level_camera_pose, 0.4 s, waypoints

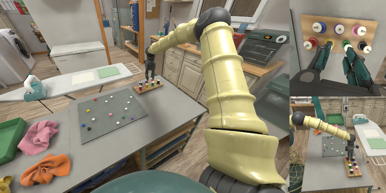R 48 492 855, 0 100 1, 95 -1 32, 41. Base. Camera 626, 0 65 76, 100 0 0
R512623464500600501595499532041 B500500500

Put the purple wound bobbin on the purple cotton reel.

R499629428500600501595500532041
